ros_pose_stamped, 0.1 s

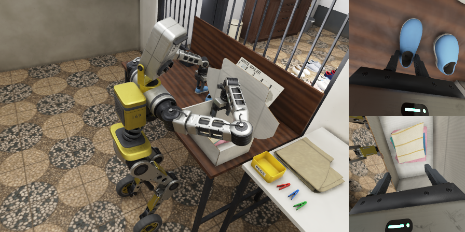R 363 -193 996, 0 7 -100, 100 3 0, 90. L 575 285 822, 0 0 -100, 5 -100 0, 38. Base. Camera -396 -924 1824, 41 64 -64, 87 -48 8
right_pose: {position: {x: 0.3629, y: -0.1927, z: 0.9955}, orientation: {x: -0.695, y: -0.718, z: -0.024, w: 0.026}}
right_gripper: {position: 0.0904}
left_pose: {position: {x: 0.5755, y: 0.2847, z: 0.8219}, orientation: {x: -1.000, y: -0.025, z: -0.002, w: 0.000}}
left_gripper: {position: 0.0385}
base: {forward: 0.0000, left: 0.0000, turn_left: 0.000}

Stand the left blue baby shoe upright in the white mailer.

left_pose: {position: {x: 0.5755, y: 0.2847, z: 0.8254}, orientation: {x: -1.000, y: -0.025, z: -0.002, w: 0.001}}
left_gripper: {position: 0.0362}
base: {forward: -0.0001, left: 0.0000, turn_left: 0.000}
